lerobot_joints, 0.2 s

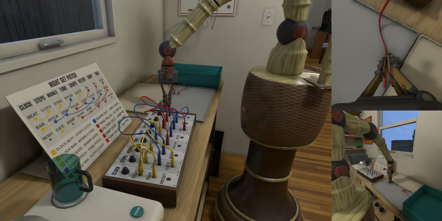R joints 4 6 80 51 0 43 82, 596 -43 862, 0 0 -100, 100 7 0, 3. Torso joints 286. Base. Camera 687 1012 1318, -7 -90 -42, -100 8 0
{"j1.pos": 4.4, "j2.pos": 6.0, "j3.pos": 79.8, "j4.pos": 50.9, "j5.pos": 0.0, "j6.pos": 42.9, "j7.pos": 81.7, "grip.pos": 2, "t1.pos": 285.9, "forward.pos": 0.0, "left.pos": 0.0, "turn_left.pos": 0.0}

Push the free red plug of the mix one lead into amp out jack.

{"j1.pos": 4.3, "j2.pos": 5.5, "j3.pos": 80.0, "j4.pos": 51.3, "j5.pos": 0.1, "j6.pos": 42.8, "j7.pos": 81.8, "grip.pos": 0, "t1.pos": 285.8, "forward.pos": 0.0, "left.pos": 0.0, "turn_left.pos": 0.0}
